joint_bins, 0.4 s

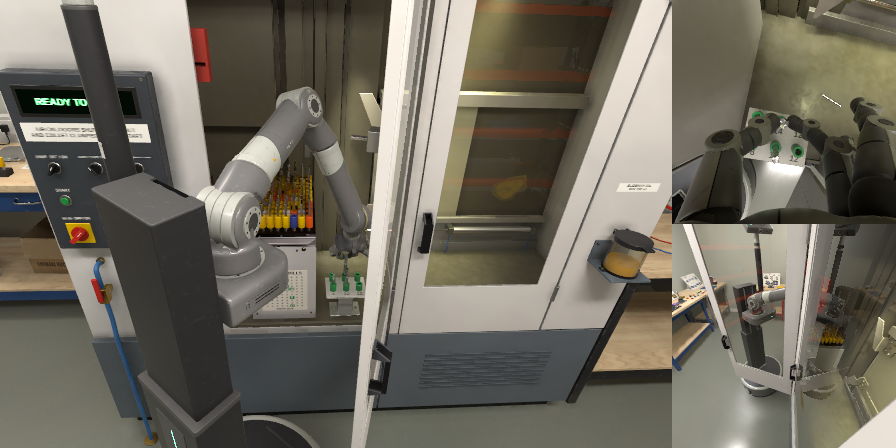R joints -19 63 -22 107 102 44 -68, 647 94 846, 36 35 -87, 76 -65 6, 8, tips 0 -17 176, 30 95 176, 0 14 178, -30 95 176. Torso joints 910. Base. Camera -384 -620 1717, 69 52 -51, 61 -79 3

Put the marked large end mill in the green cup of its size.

128 131 129 126 130 128 126 0 128 128 128 128 128 128 128 128 128 128 128 128 128 128 128 128
